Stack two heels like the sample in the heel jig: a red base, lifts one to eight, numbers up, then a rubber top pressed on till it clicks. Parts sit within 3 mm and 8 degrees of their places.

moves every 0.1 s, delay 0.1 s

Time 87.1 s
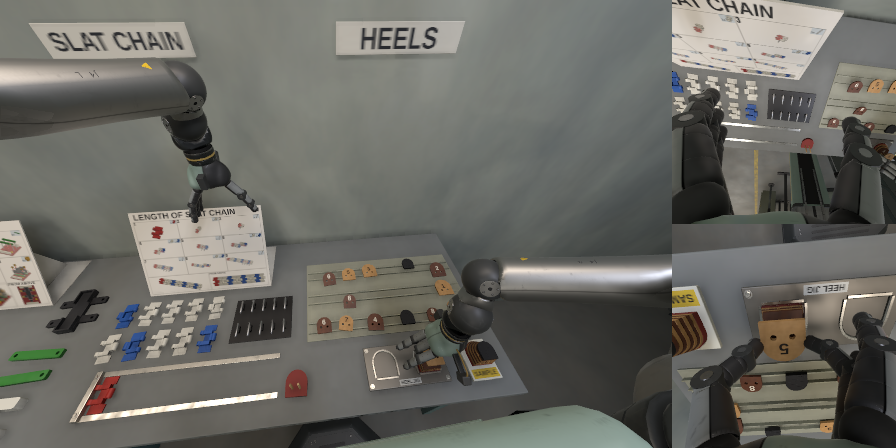C544 R566667296500600498401499489043t500469644i523578645m500529646r477584643e631563286 L426599366500600499599500513126t500576645i523426647m500426647r477426647e406515294

R499503499
R499503499
hold
hold
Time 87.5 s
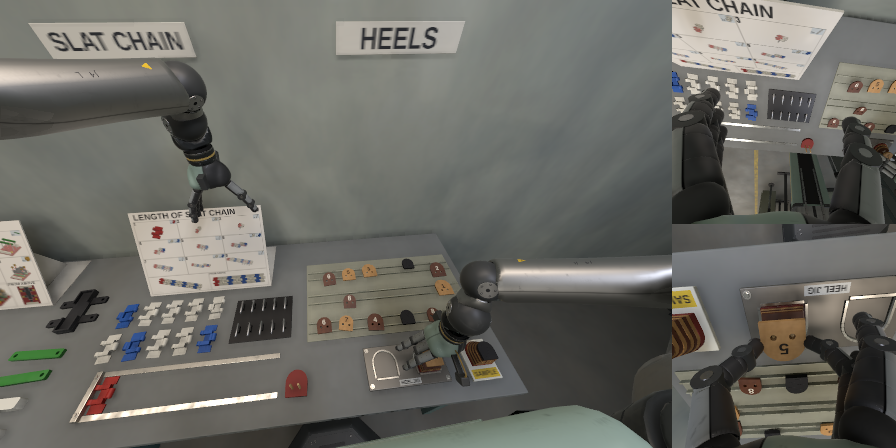C544 R566669296500600498401500489043t500469644i523578645m500529646r477584643e631564286 L426599366500600499599500513126t500576645i523426647m500426647r477426647e406515294

hold
R500505499
R500511499
R500512498
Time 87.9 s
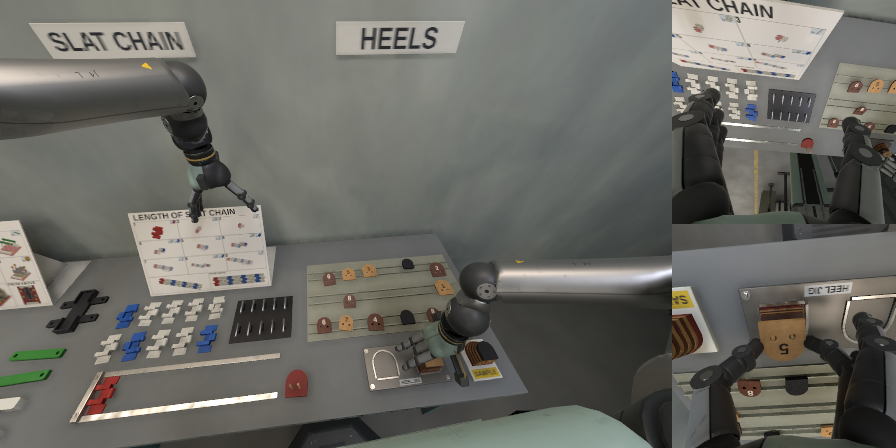C544 R566670296500600498401499489043t500469644i523578645m500529646r477584643e631564286 L426599366500600499599500513126t500576645i523426647m500426647r477426647e406515294

R499509499
hold
R500501499
R500500499
